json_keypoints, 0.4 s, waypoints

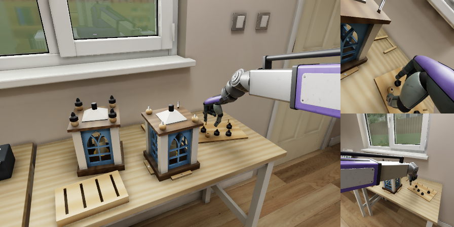R 763 -78 116, 0 0 -100, 95 32 0, 21, tips 15 20 122, 15 75 123, 6 36 85, -9 31 78, -19 32 69. Base. Camera 84 392 550, 82 -35 -44, -39 -92 1
{"arm": {"points": [762.2, -77.7, 236.2, 743.3, -84.6, 116.1, 781.8, -71.4, 116.2], "thumb": [15.0, 19.7, 121.9], "index": [14.9, 74.8, 123.3], "middle": [6.3, 36.0, 85.2], "ring": [-8.9, 31.4, 77.6], "little": [-18.6, 32.5, 69.0]}, "base": [0.0, 0.0, 0.000]}

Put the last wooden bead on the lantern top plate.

{"arm": {"points": [803.2, -101.0, 167.2, 786.2, -111.2, 47.2, 820.3, -89.1, 47.3], "thumb": [14.9, 19.7, 121.9], "index": [14.7, 74.9, 123.4], "middle": [6.3, 36.5, 86.6], "ring": [-9.0, 31.3, 77.3], "little": [-17.9, 32.4, 70.1]}, "base": [0.0, 0.1, 0.000]}
